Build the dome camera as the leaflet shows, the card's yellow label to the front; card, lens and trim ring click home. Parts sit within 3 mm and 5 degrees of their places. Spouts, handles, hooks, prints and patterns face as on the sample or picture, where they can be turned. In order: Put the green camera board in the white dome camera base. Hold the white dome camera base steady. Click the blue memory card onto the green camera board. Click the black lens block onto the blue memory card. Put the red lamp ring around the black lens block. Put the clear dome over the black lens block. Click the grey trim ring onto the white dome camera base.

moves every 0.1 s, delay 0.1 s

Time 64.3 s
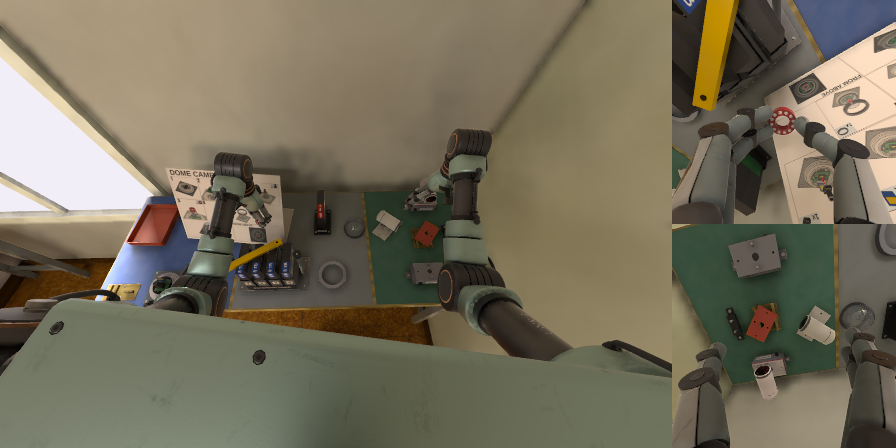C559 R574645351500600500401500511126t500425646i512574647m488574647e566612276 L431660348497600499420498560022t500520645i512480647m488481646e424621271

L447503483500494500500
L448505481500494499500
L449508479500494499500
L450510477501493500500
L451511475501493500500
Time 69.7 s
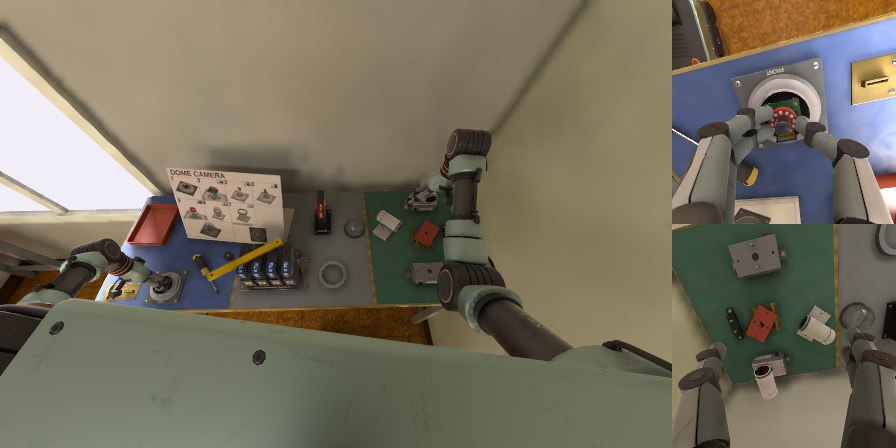C559 R574645352500600500401500511126t500425646i512574647m488574647e566612277 L342695303500600497403500524023t500521646i512480646m488481646e376596245

hold
L501500498t500495499i500503499m500503499
Lt500501500i500501500m500501500
Lt500502500i500499500m500498500
L500500499t500503500i500497500m500497500
L500500499t500503500i500496500m500496500
Lt500504500i500495500m500495500
L501497499t500503499i500497500
L501495499i500499500
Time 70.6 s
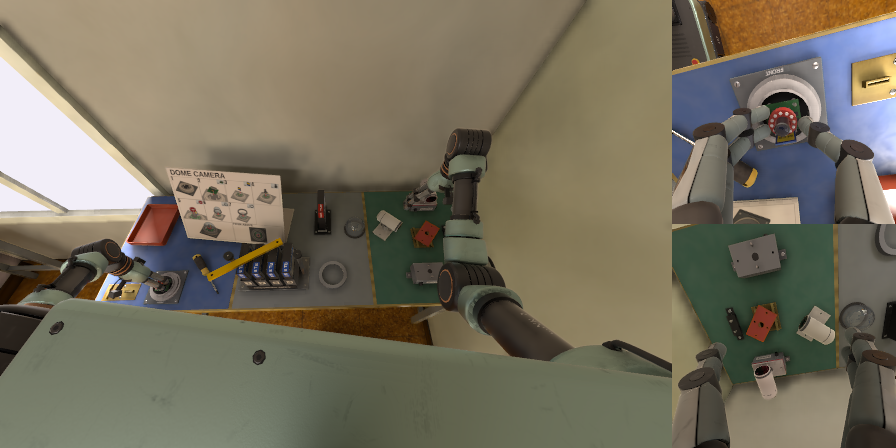C559 R574645351500600500401500511126t500425646i512574647m488574647e566612277 L342696302500600497403501524032t500526646i512476646m488477647e377596245

L501487498
L501479499
L500471502
L500467506500500499500
L500460515501500497500t500499500
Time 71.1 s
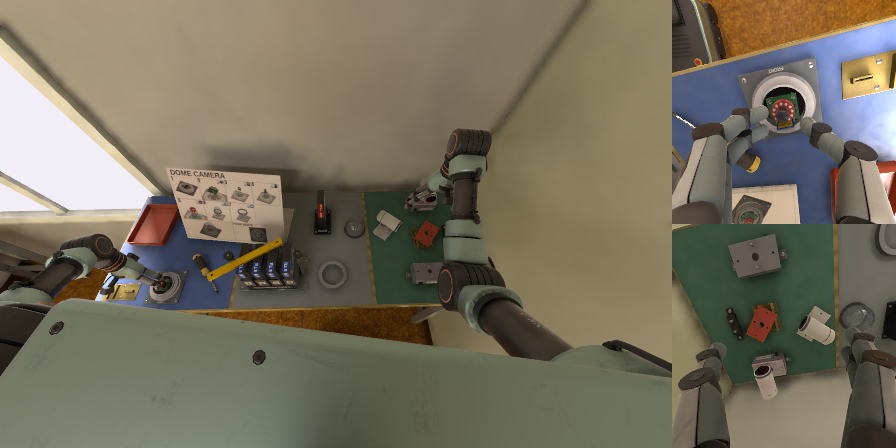C559 R574644351500600500401500511126t500425646i512574647m488574647e566612277 L342687303499600497403500524035t500527645i512475646m488475647e372590243

L500455525501500496500
L499453530501500496500
L499452531500500495500
L499452530500500495500
L499452528501500495500
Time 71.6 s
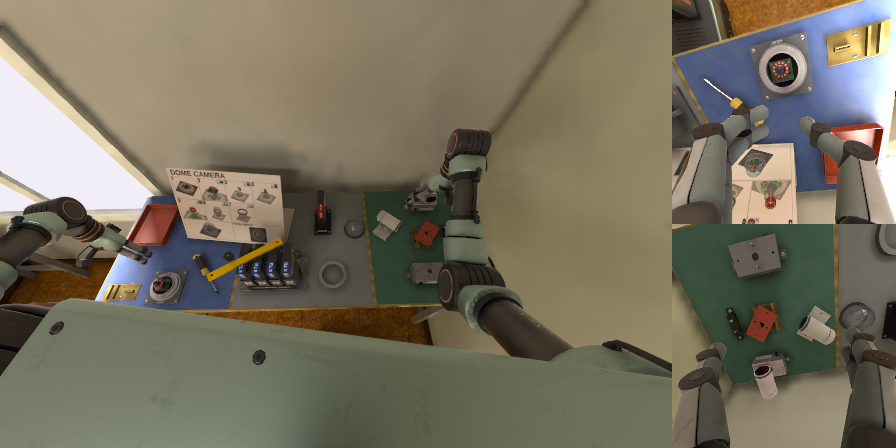C559 R574645351500600500401500511126t500425646i512574647m488574647e566612277 L341664317507600498403507524034t500526645i512475646m488475647e367578249

L500454525501500495500
L500459521501500496500
L501470515500500497500
L501480511500500497500
L501490505
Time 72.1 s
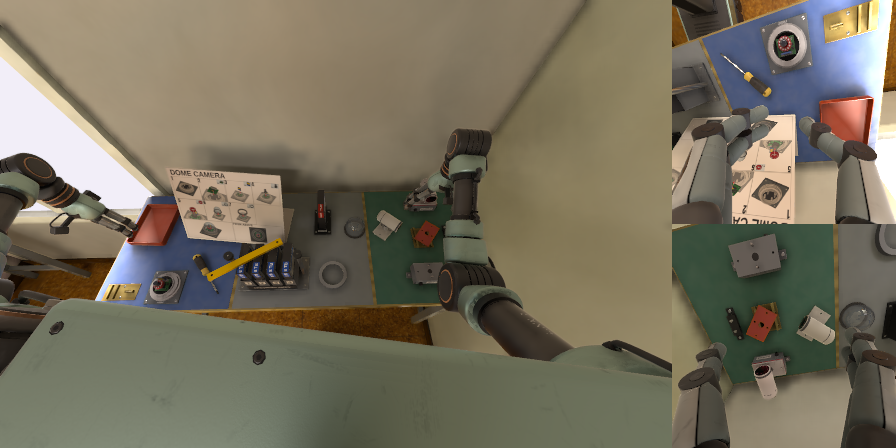C559 R574645351500600500401500511126t500425646i512574647m488574647e566612276 L340645329514599499404514524034t500526645i512475646m488475647e369577258

L501496501
hold
hold
hold
hold
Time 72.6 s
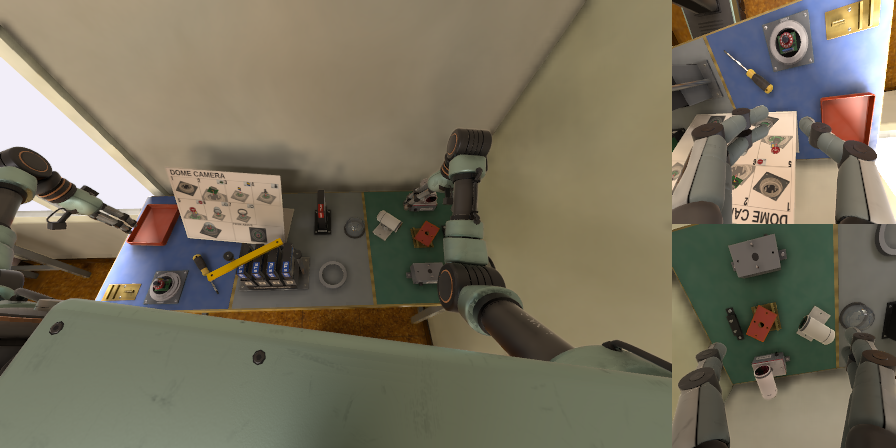C559 R574644351500600500401500511126t500425646i512574647m488574647e566612276 L340644330515599499404515524034t500526645i512475646m488475647e370578261

B501504503
B505515510
B511530519
B516543528
B518551533
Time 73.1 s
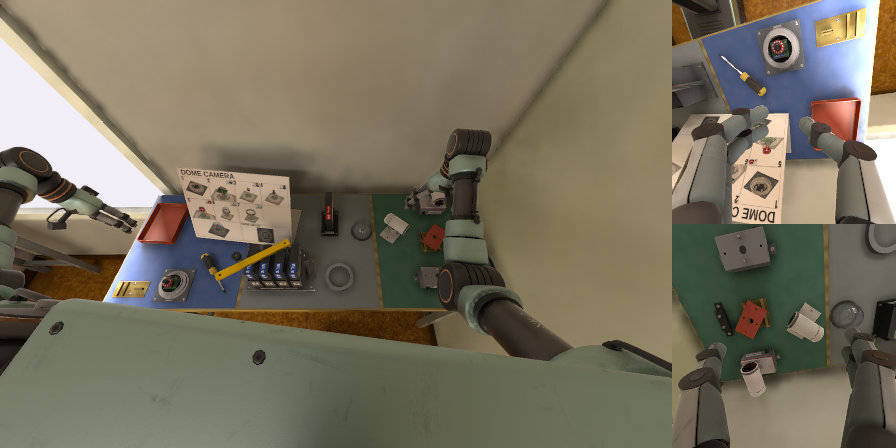C559 R573645352499600500401499511126t500425646i512574647m488574647e565612276 L339642331514599499404514524034t500526645i512475646m488475647e369578263

B518553535
B517549532
B514538526
B508522515
hold
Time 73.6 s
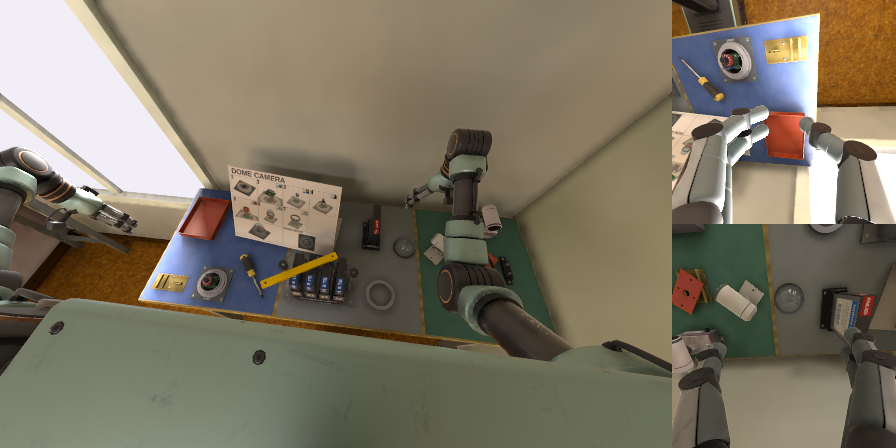C559 R576644350501600499401501511126t500425646i512574647m488574647e572612273 L342645330516599498404516524034t500526645i512475646m488475647e375578259

L510492494
hold
hold
hold
hold
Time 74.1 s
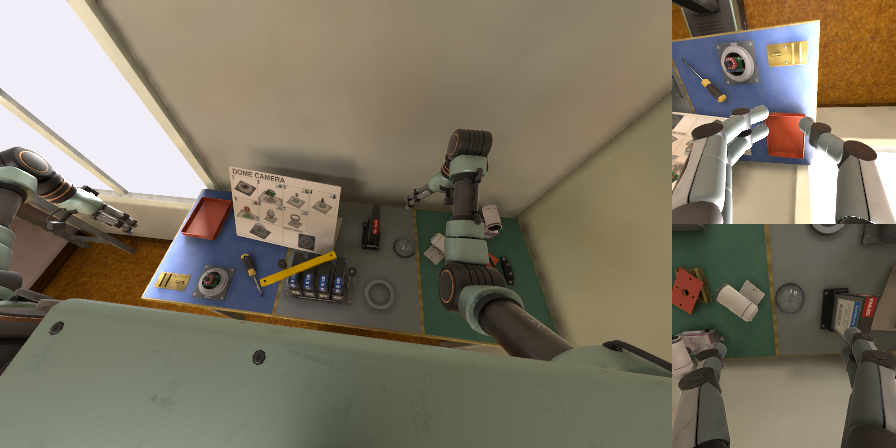C559 R574645352500600500401500511126t500425646i512574647m488574647e564612277 L340643331515599499404515524034t500526645i512475646m488475647e368578262

hold
hold
hold
hold
R499507496501500500500t500502500i500498500m500498500
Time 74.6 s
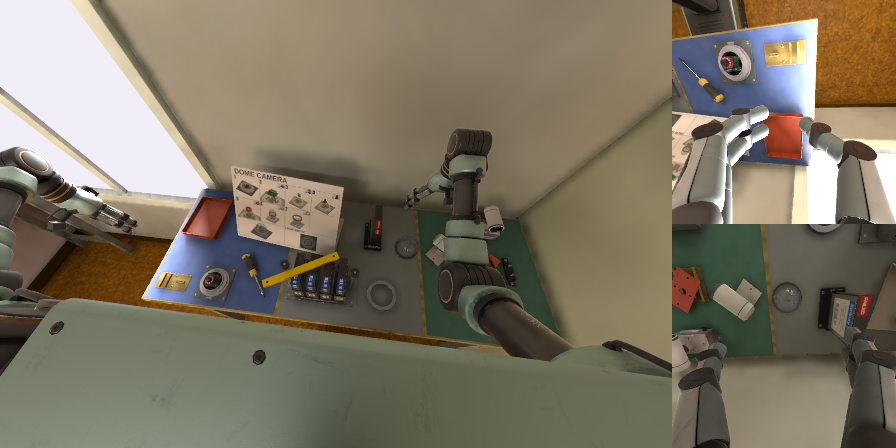C559 R574644351500600500401500511126t500425646i512574647m488574647e566612276 L341644330515599499404515524034t500526645i512475646m488475647e370578261

R494515495t500511500i500489500m500489500
R490527491502500500500t500512500i500488500m500488500
R489535489503500500500t500511499i500489499m500489499
R491543488t500508499i500490499m500490499
R493546489500501499500t500506500i500496500m500496500
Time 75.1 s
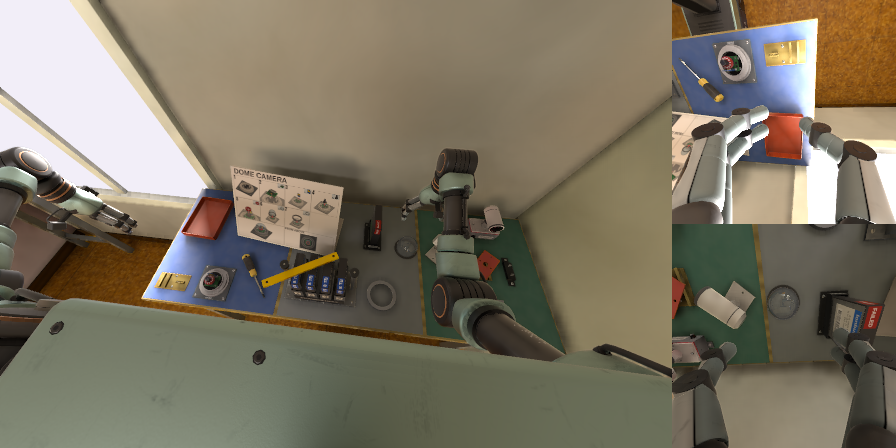C559 R571657348500600503401500511105t500438646i512560647m488560647e564617270 L340644330516599499404515524034t500526645i512475646m488475647e370578261

R496546492499501500500t500506500i500495500m500495500
R498548493t500501500i500498500m500498500
R503542495499500501500t500502502i500491501m500491501
R506535495t500499500i500498500m500498500
R506525496t500503500i500497500m500497500
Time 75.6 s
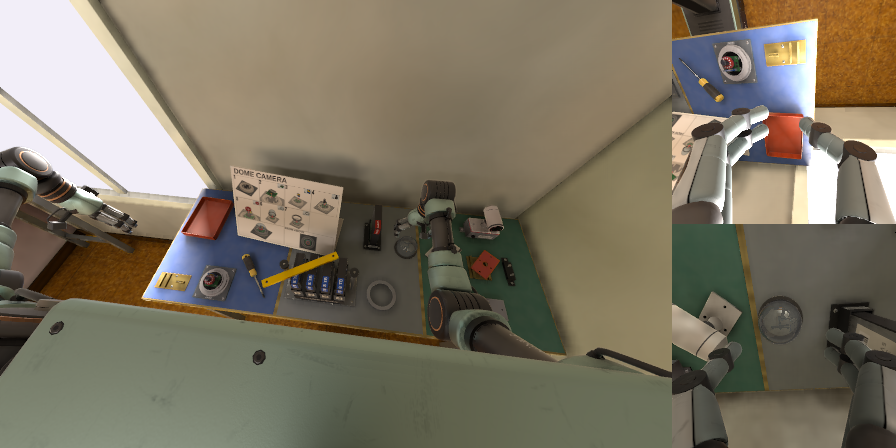C559 R569681345500600500401500512092t500443646i512552647m488552647e561620265 L340644330515599499404515524034t500526645i512475646m488475647e370578261

R504517497500500500500t500515500i500490500m500490500
R503508498t500502500i500499500m500499500
Rt500499499i500503500m500503500
Rt500494499
hold
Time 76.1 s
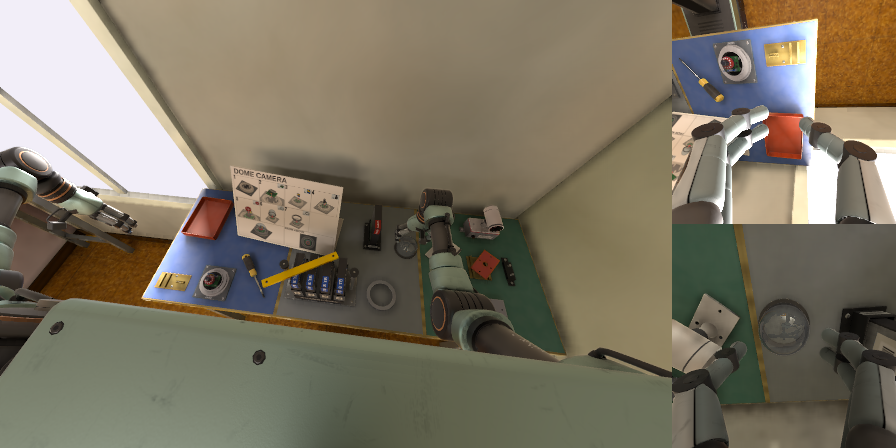C559 R570687344500600500401500512086t500448646i512550647m488550647e563620265 L340644330515599499404515524034t500526645i512475646m488475647e370578261

hold
hold
hold
R501498498
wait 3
R502509499
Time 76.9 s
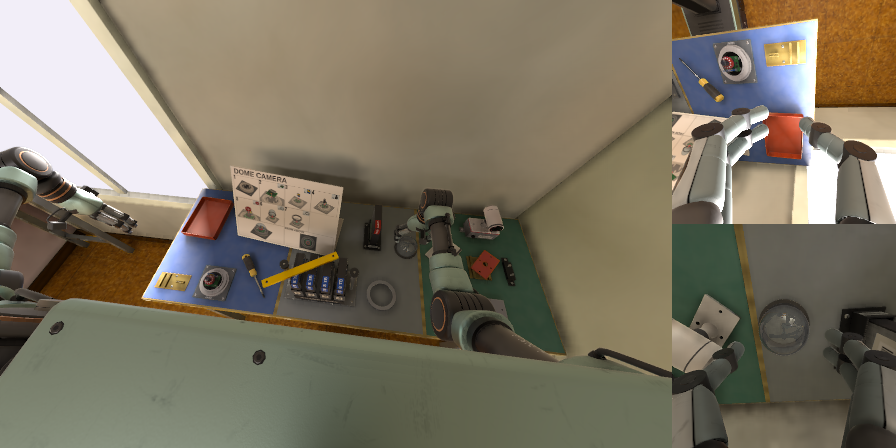C559 R570687344500600500401500512089t500446646i512553647m488553647e563620265 L340644330515599499404515524034t500526645i512475646m488475647e370578261

R502519499
R501527499
R501529500
R501526499
R501519499
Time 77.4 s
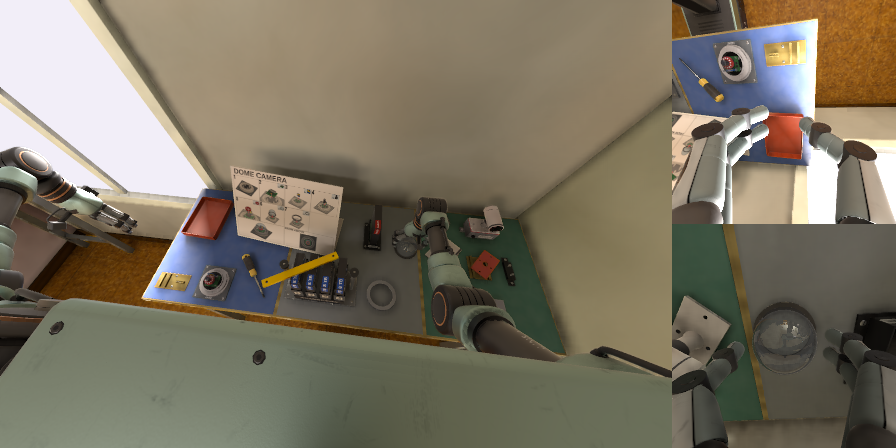C559 R571698344500600500401500512089t500446646i512553647m488553647e563619267 L340644330515599499404515524034t500526645i512475646m488475647e370578261

R501511498
R501503499
hold
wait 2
Rt500507500i500496500m500496500
Rt500508500
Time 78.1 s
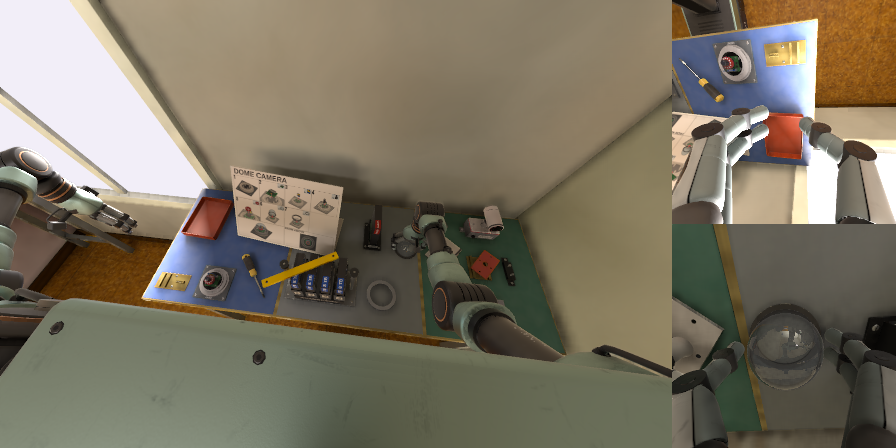C559 R571702344500600500401500512089t500446646i512553647m488553647e564618269 L340644330515599499404515524034t500526645i512475646m488475647e370578261

Rt500506500i500496500m500496500
Rt500502500i500495500m500495500
hold
Ri500495500m500495500
Rt500502500i500495500m500495500
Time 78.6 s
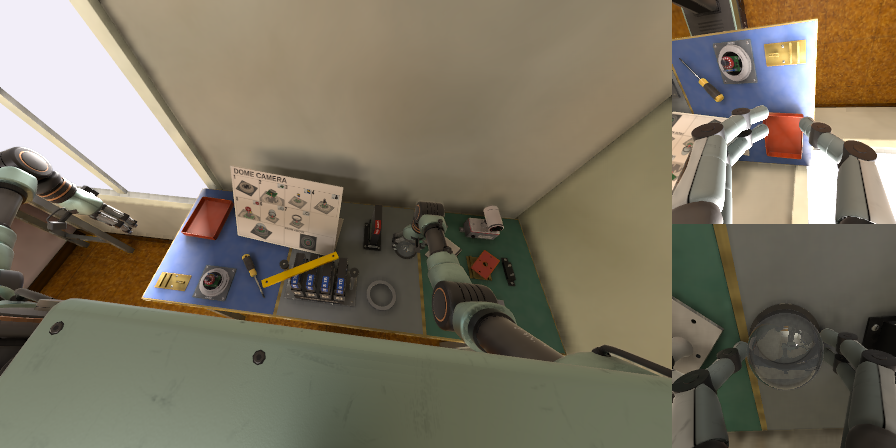C559 R571702344500600500401500512077t500453646i512547647m488547647e564618269 L340644330515599499404515524034t500526645i512475646m488475647e370578261

Ri500495500
Rt500498500i500495500m500501500
Rt500501500i500499500m500499500
R501498499i500501500
R501490499t500503500i500500499m500498500
R500479498i500499500
R498464497501499500500
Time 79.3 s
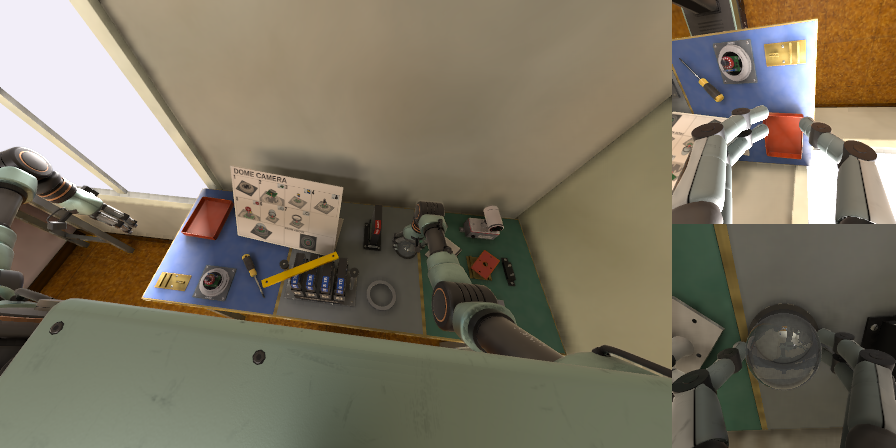C559 R571701344500600500401500512075t500452645i512544647m488544647e563618268 L340644330515599499404515524034t500526645i512475646m488475647e370578261

R497454495502499500500
R499447494503498500500
R501445493503497500500
R502444493502497500500
R503447493502497499500
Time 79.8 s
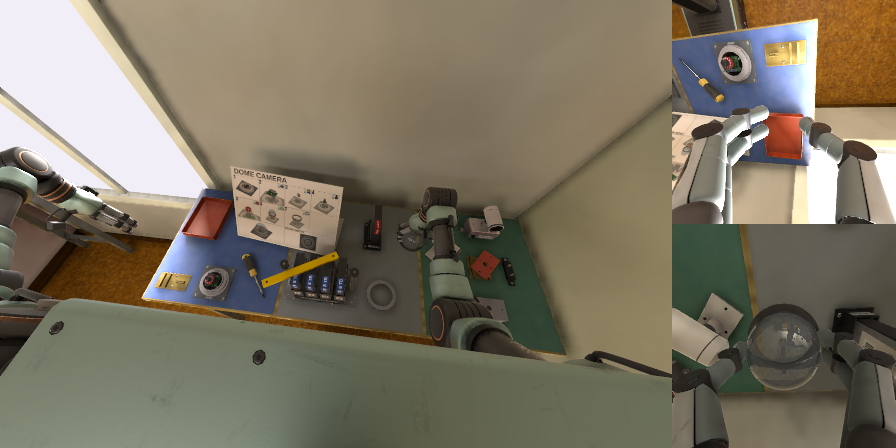C559 R570678342500600505400500509075t500452645i512544647m488544647e562622260 L340644330515599499404515524034t500526645i512475646m488475647e370578261

R503450494502496499500
R502456494502496500500
R501466496502497500500
R501477497501498500500
R501488498
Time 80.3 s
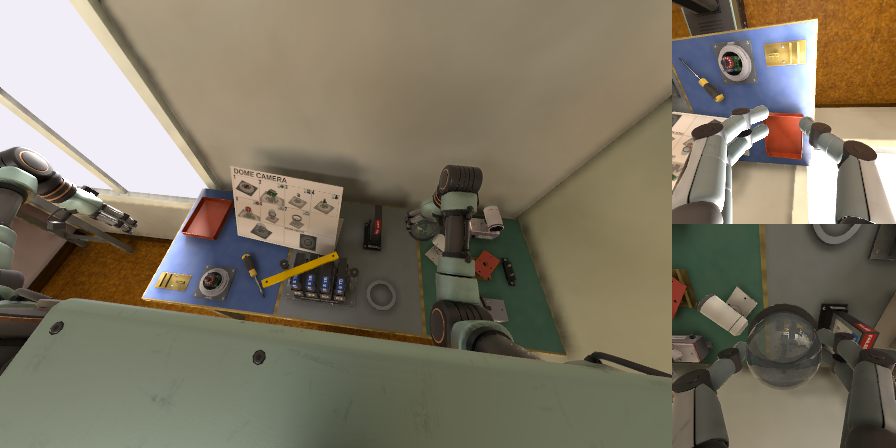C559 R571654340501600509400500503075t500452645i512544647m488544647e562622260 L340644330515599499404515524034t500526645i512475646m488475647e370578261

hold
hold
hold
hold
B499502502
B497509509
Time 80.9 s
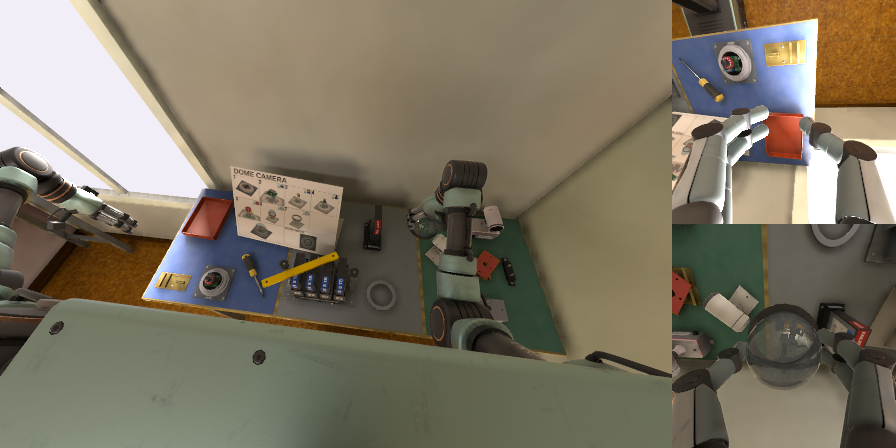C559 R571652340501600509400500502075t500452645i512544647m488544647e562622260 L340644330515599499404515524034t500526645i512475646m488475647e370578261

L501499498 B494519520
B490529531
B486538541
B483546549
B481552556
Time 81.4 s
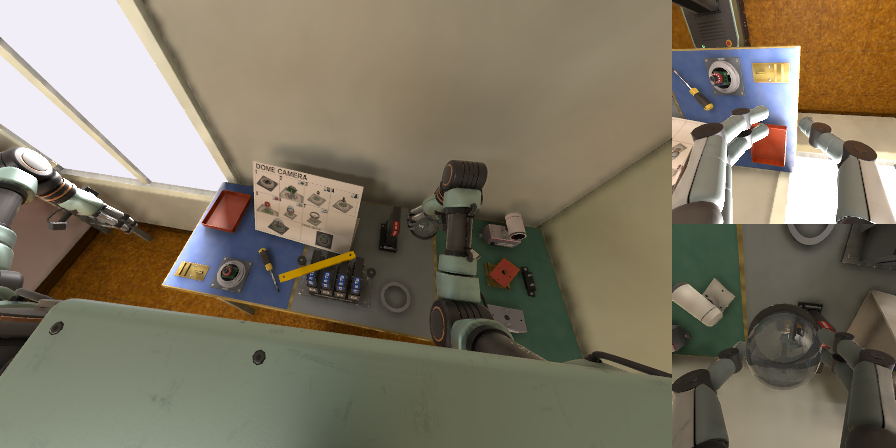C559 R569652339500600509400500502075t500452645i512544647m488544647e560622259 L339643330515599498404515524034t500526645i512475646m488475647e367578260

B478558562
B475563569
B474564571
B473566573
B473568574
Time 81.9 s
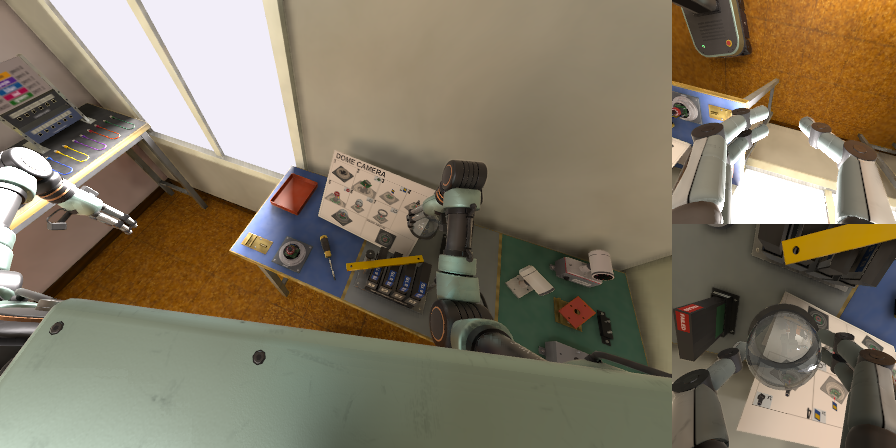C559 R571652339501600508400501502075t500452645i512544647m488544647e562622260 L340644330515599499404515524034t500526645i512475646m488475647e370578260

B474565572
B476561567
B477559565
B480552556
B483544549
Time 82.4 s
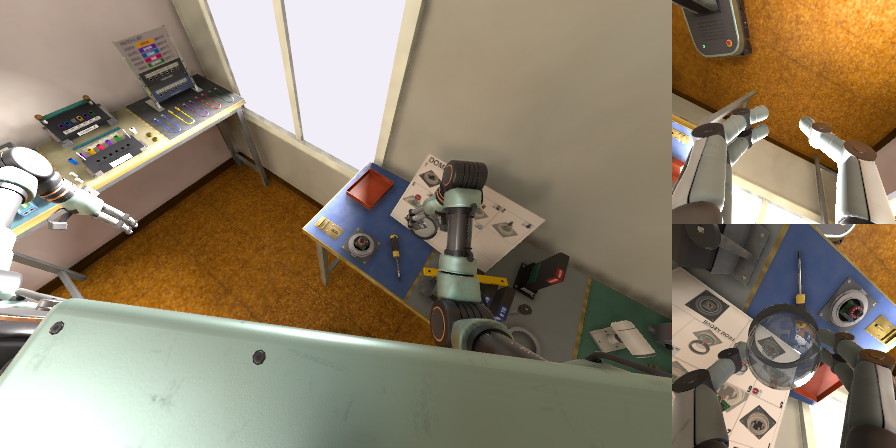C559 R571651339501600508400501502075t500452645i512544647m488544647e564622260 L341644330516599499404515524034t500526645i512475646m488475647e371578261

B486537541
B490527530
B494519521
B498509510
hold
